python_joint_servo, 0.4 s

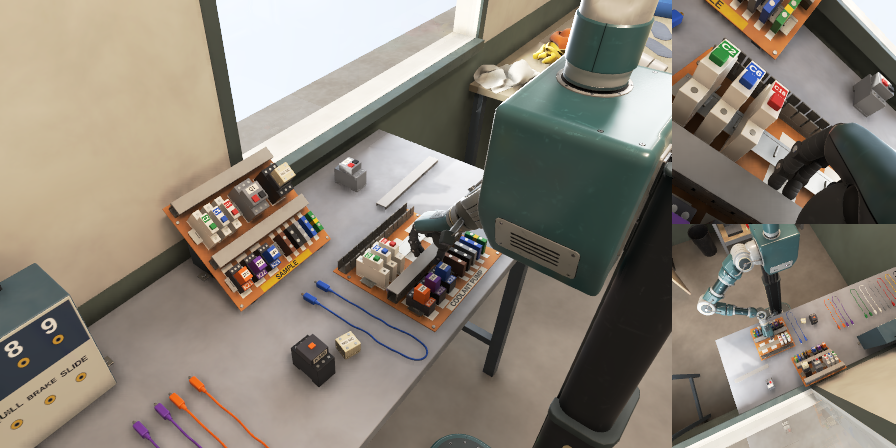R joints 15 61 -75 123 -12 -61 88, 334 -180 39, 3 -3 -100, 100 0 3, 31, tips 16 20 125, 24 66 126, 7 66 126, -10 43 56, -22 42 51. Torso joints 846. Base. Camera -97 597 883, 51 -56 -65, -75 -66 -3
arm.servo_j([0.266, 1.069, -1.317, 2.141, -0.214, -1.071, 1.538])
arm.gripper.move(0.031)
arm.move_thumb(0.016, 0.020, 0.125)
arm.move_index(0.024, 0.066, 0.126)
arm.move_middle(0.007, 0.066, 0.126)
arm.move_ring(-0.010, 0.043, 0.056)
arm.move_little(-0.022, 0.042, 0.051)
torso.move(0.846)
base.move(0.000, 0.000, 0.000)

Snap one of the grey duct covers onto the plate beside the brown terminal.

arm.servo_j([0.281, 1.097, -1.309, 2.181, -0.164, -1.071, 1.513])
arm.gripper.move(0.037)
arm.move_thumb(0.015, 0.021, 0.125)
arm.move_index(0.024, 0.073, 0.126)
arm.move_middle(0.007, 0.072, 0.126)
arm.move_ring(-0.010, 0.041, 0.063)
arm.move_little(-0.021, 0.039, 0.057)
